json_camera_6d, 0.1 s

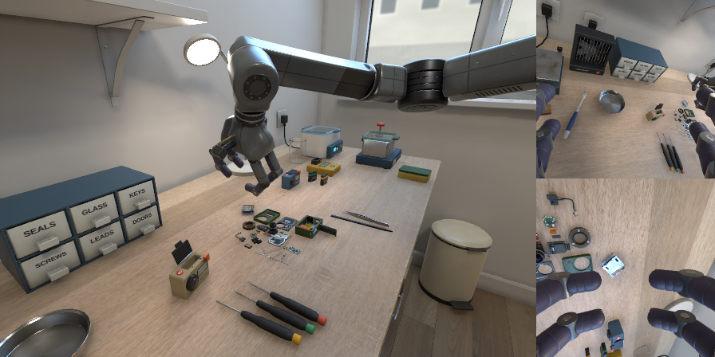R -59 1 666, -13 67 73, -79 -51 33, 45, tips 22 -32 156, 22 32 156, -22 32 156, -22 -32 156. L -197 20 44, -42 16 89, 67 -61 43, 151, tips 22 88 176, 22 -88 176, -22 -88 176, -22 88 176. Camera 356, -1 -93 -37
{"right": {"position": [-0.059, 0.001, 0.666], "rotation": [-0.594, 0.541, -0.596, -0.795, -0.510, 0.329], "gripper": 0.045, "thumb": [0.022, -0.032, 0.156], "index": [0.022, 0.032, 0.156], "middle": [-0.022, 0.032, 0.156], "ring": [-0.022, -0.032, 0.156]}, "left": {"position": [-0.197, 0.020, 0.044], "rotation": [-0.613, -0.776, -0.148, 0.667, -0.608, 0.430], "gripper": 0.151, "thumb": [0.022, 0.088, 0.176], "index": [0.022, -0.088, 0.176], "middle": [-0.022, -0.088, 0.176], "ring": [-0.022, 0.088, 0.176]}}

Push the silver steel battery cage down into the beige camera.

{"right": {"position": [-0.054, 0.006, 0.694], "rotation": [-0.403, 0.701, -0.589, -0.913, -0.354, 0.203], "gripper": 0.044, "thumb": [0.022, -0.032, 0.156], "index": [0.022, 0.032, 0.156], "middle": [-0.022, 0.032, 0.155], "ring": [-0.022, -0.033, 0.156]}, "left": {"position": [-0.197, 0.020, 0.044], "rotation": [-0.613, -0.776, -0.148, 0.667, -0.609, 0.430], "gripper": 0.151, "thumb": [0.022, 0.088, 0.176], "index": [0.022, -0.088, 0.176], "middle": [-0.022, -0.088, 0.176], "ring": [-0.022, 0.088, 0.176]}}
